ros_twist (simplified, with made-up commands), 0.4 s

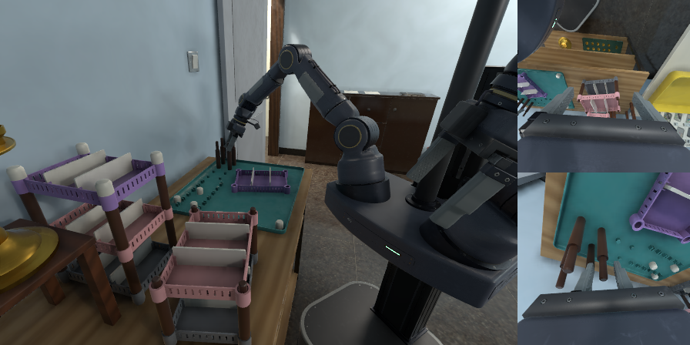R 290 -723 882, 45 -7 -89, 17 99 0, 36. L 336 156 1104, 29 -29 -91, 71 70 0, 110. Base. Camera 683 299 1273, -43 -79 -43, -88 48 0

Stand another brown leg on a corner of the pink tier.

right_twist: {linear: {x: 0.000, y: -0.001, z: -0.012}, angular: {x: 0.01, y: 0.00, z: 0.00}}
right_gripper: {position: 0.000}
left_twist: {linear: {x: 0.000, y: 0.000, z: 0.000}, angular: {x: 0.00, y: 0.00, z: 0.00}}
left_gripper: {position: 0.110}
cmd_vel: {linear: {x: 0.000, y: 0.000}, angular: {z: 0.000}}
